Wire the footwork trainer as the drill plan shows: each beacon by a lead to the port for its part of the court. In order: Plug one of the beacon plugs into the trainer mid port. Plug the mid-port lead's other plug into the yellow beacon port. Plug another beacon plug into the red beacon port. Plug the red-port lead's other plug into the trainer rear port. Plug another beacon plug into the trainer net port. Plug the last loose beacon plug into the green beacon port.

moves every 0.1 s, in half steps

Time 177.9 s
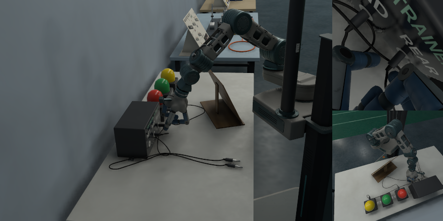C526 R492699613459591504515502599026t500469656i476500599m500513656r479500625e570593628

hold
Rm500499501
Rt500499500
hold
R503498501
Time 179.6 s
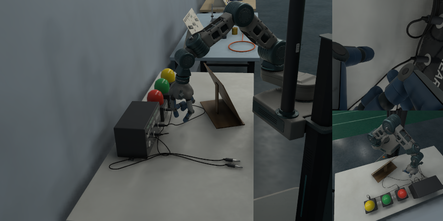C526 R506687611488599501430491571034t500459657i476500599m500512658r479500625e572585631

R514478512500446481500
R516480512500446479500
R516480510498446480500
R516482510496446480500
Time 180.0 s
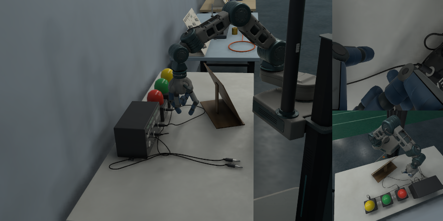C526 R510682613503600498407503537034t500459657i476500599m500512658r479500625e570585634

R518480511495448483500
R520482511493448483500e492512513
R522480510490446482500
R522482510488446483500
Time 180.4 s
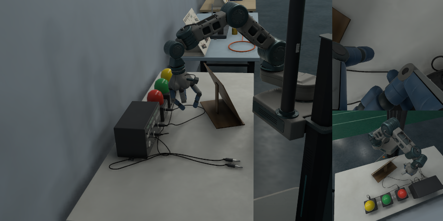C526 R514678616516599497401516498034t500459657i476500599m500512658r479500625e568587636

R521480508486448483500
R522482510486452483500
R520484511488460487500
R514490506491472490500
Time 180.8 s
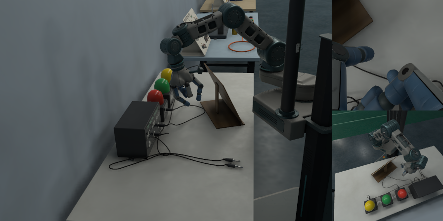C526 R519674618528596496410524463034t500459657i476500599m500512658r479500625e565588639

R507494502494486495500
hold
hold
hold
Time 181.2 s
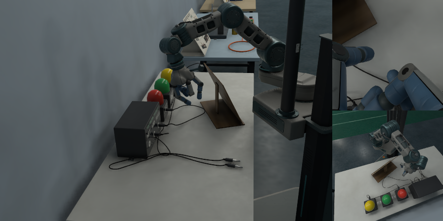C526 R520673618530595495413525457034t500459657i476500599m500512658r479500625e564588639

R502500499
B499500506
B498500517
B497500530
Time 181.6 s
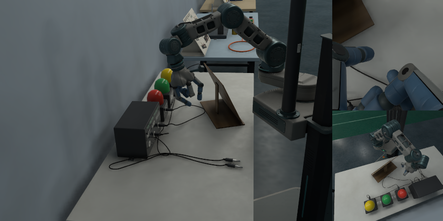C526 R520674614530595496415525454034t500459657i476500599m500512658r479500625e564588637

R499500496500498500500 B495500541
B493500551
B492500560
B492499567
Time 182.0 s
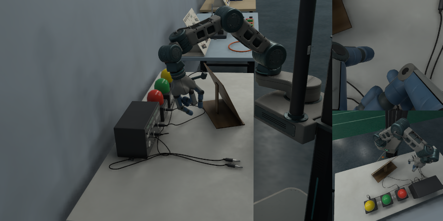C526 R520674590530595501424525440034t500459657i476500599m500512658r479500625e560588622

B491499572
R502500498 B490499575
B490499577
B490499578
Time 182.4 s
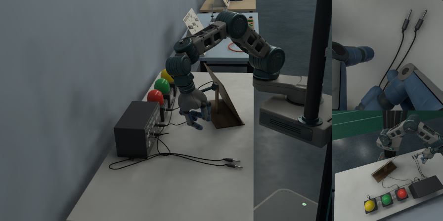C526 R528674558529595508439525424034t500459657i476500599m500512658r479500625e559588599

B490499576
B491499571
B491499565
B492500557
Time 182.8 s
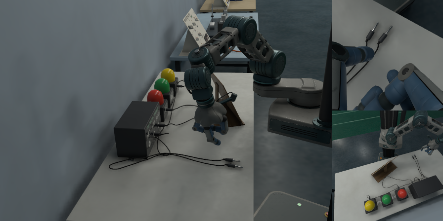C526 R541674530527595514457525413034t500459657i476500599m500512658r479500625e563588576

R499498502 B494500548
B495500539
R497500503 B496500528
B498500516
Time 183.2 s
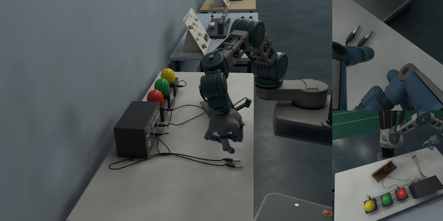C526 R550674518525595517466525409034t500459657i476500599m500512658r479500625e568588564

R498500504
hold
hold
hold
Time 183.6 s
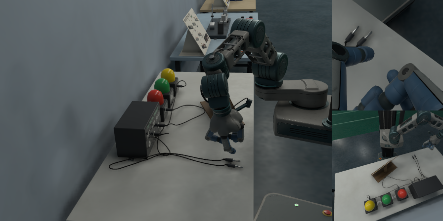C526 R550673518525595517466525409034t500459657i476500599m500512658r479500625e568588564

hold
hold
E488500
E462500
E428500
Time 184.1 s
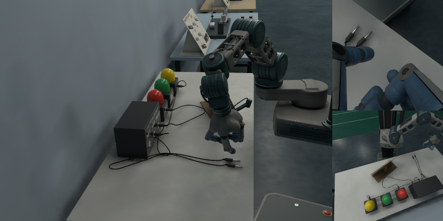C526 R550674518525595517466525409034t500459657i476500599m500512658r479500625e568588564

E397500
E375500
E366500
E372500
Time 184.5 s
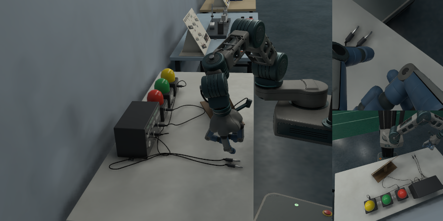C526 R550674518525595517466525409034t500459657i476500599m500512658r479500625e568588564

E392500
E424500
hold
hold
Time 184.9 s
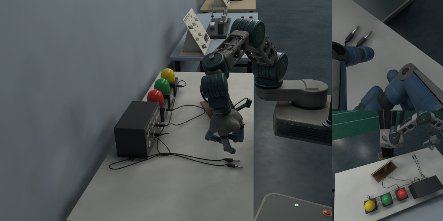C526 R550674518525595517466525409034t500459657i476500599m500512658r479500625e568588564

hold
hold
hold
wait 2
R495516516502500495500
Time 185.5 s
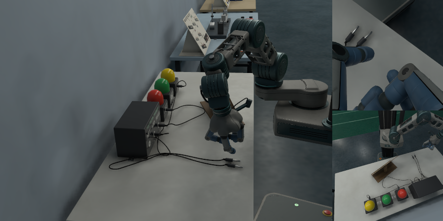C526 R550674518525595517466525409034t500459657i476500599m500512658r479500625e568588564

R492536534506498490500
R485560556509498483500
R482574571511498478500
R481582577511498475500
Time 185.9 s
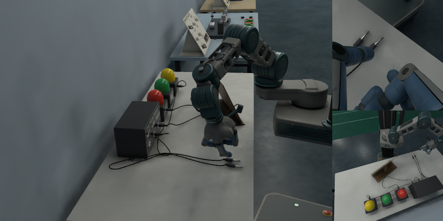C526 R547685529536591522471534410034t500459657i476500599m500512658r479500625e561594565

R482582571511498478500
R489572547507500484500
R496558523505500493500
R498532505
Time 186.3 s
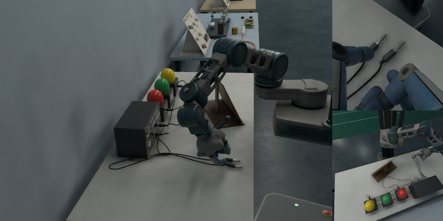C526 R545700539547584528476542413034t500459657i476500599m500512658r479500625e553605565

R501510502
R500500500500500500500
hold
hold
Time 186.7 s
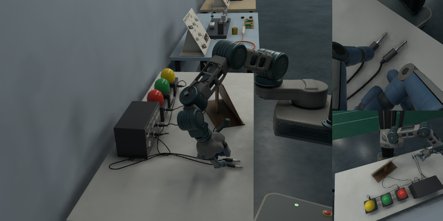C526 R545701540547584528477543413034t500459657i476500599m500512658r479500625e553607565

hold
hold
Rm500487493
hold
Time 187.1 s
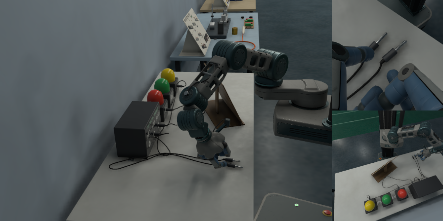C526 R545701539547584528477543413032t500459657i476500599m500510657r479500625e553607565

Rm500489493
Rm500493495
Rm500495496
Rm500496496
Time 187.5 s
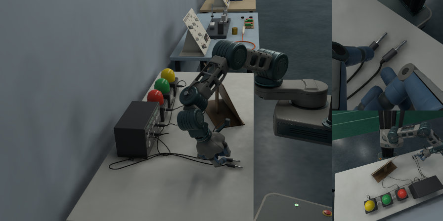C526 R545701540547584528477543413020t500459657i476500599m500497649r479500625e553607565

Rm500497496
Rm500498496
Rm500498496
hold
hold
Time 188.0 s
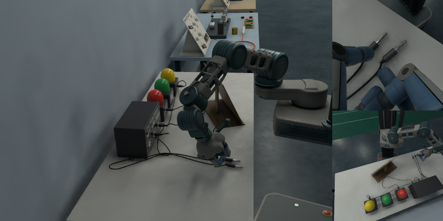C526 R545701540547584528477543413016t500459657i476500599m500493643r479500625e553607565

R514516497500498500500
R526532493500496500500
R526534493501496502500
R515524494
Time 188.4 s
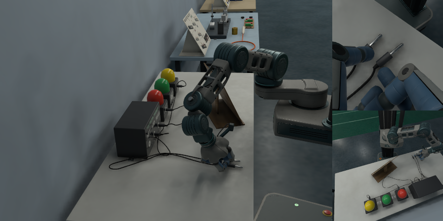C526 R549706538546584530478543412015t500459657i476500599m500493643r479500625e554609563

R506518499
R500514500
R499512498
R500512500
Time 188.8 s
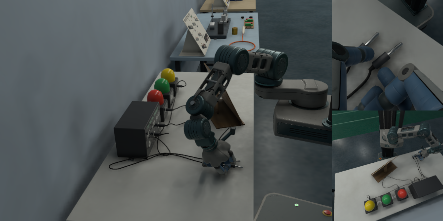C526 R550710538546584530478543412015t500459657i476500599m500493643r479500625e554611562

R502512503
R501510506
hold
hold
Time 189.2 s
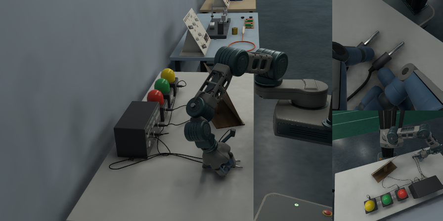C526 R550712539546584530478543412015t500459657i476500599m500493643r479500625e554612562

Rm500500501
hold
Rt500511500
Rt500514500
Rt500513500
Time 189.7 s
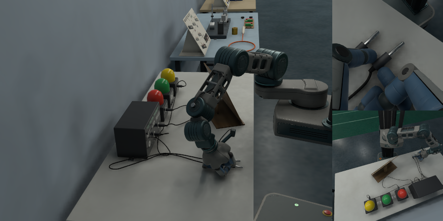C526 R550712539546584530478543412008t500465658i476500599m500493643r479500625e554612562

Rt500513499
R501504497t500516497m500500499
Rt500518496
Rt500521493m500498498
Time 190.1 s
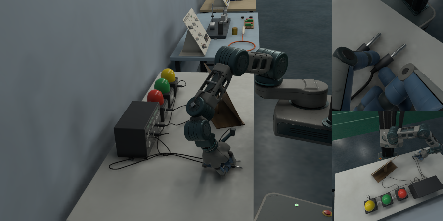C526 R550711539546583531478544413006t500470660i476500599m500495644r479500625e554612562

Rt500523490m500496496
R502508495496498500500m500494495
Rt500519490m500491493
hold
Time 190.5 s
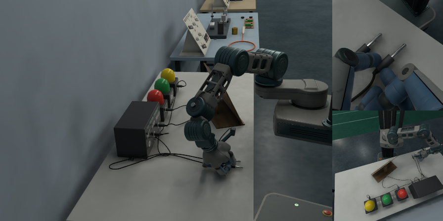C526 R550711539546583531479544413004t500473658i476500599m500497645r479500625e554612562

Rt500516491
Rt500517491
R498504497t500518490
R499488498t500519491
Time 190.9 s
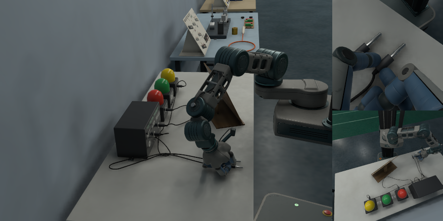C526 R550711539546583531479544412004t500473657i476500599m500496645r479500625e554612562

R499470498t500519491m500491494
R501456502t500519492m500491494
R500456500t500519493
R500474500
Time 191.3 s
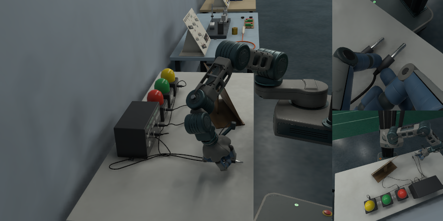C526 R550703539545584530479542412004t500475657i476500599m500498646r479500625e556606564

hold
hold
hold
R497486502504512507500
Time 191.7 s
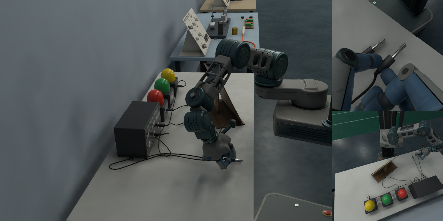C526 R550702539546584530478543412004t500475658i476500599m500499647r479500625e556605564

R491470505510524515500e511478517
R484454509516538525500
R480444509519548531500
R477440513518552533500
